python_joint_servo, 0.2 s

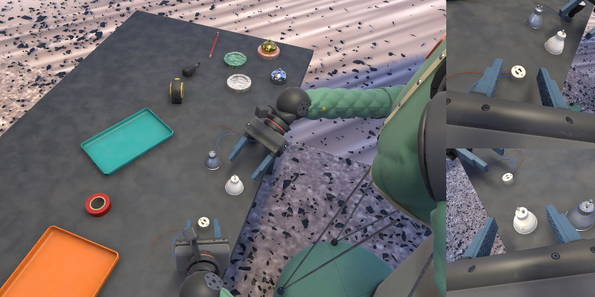R joints 0 28 -44 131 -137 54 -25, 437 87 72, 22 83 -52, 97 -25 0, 74. L joints -36 34 9 131 -96 48 -59, 437 285 61, 52 -74 -43, -82 -57 0, 52. Torso joints 767. Camera 195 592 816, 33 -55 -77, -85 -52 0
right.servo_j([0.001, 0.482, -0.760, 2.281, -2.393, 0.950, -0.429])
right.gripper.move(0.074)
left.servo_j([-0.624, 0.593, 0.163, 2.283, -1.683, 0.838, -1.033])
left.gripper.move(0.052)
torso.move(0.767)

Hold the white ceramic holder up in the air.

left.servo_j([-0.601, 0.578, 0.123, 2.257, -1.706, 0.828, -1.044])
